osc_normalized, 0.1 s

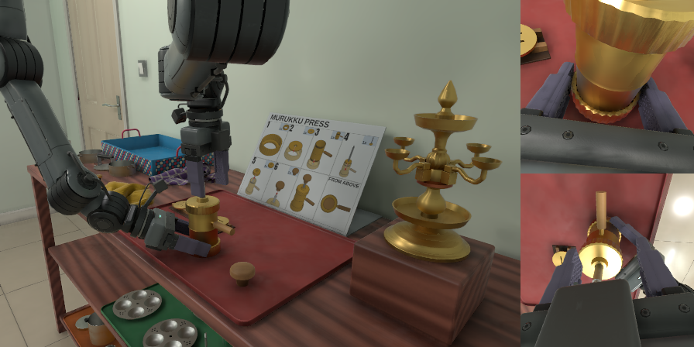R 177 -142 178, 6 -1 -100, -100 3 -6, 65. L 199 -96 28, 64 -65 -41, -71 -70 0, 73. Base. Camera -364 -581 401, 83 49 -28, 51 -86 1

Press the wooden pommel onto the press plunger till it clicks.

[-0.035, -0.065, -0.054, -0.031, -0.034, 0.192, -0.38, 0.000, 0.000, 0.000, 0.000, 0.000, 0.000, -0.34, 0.000, 0.000, 0.000]
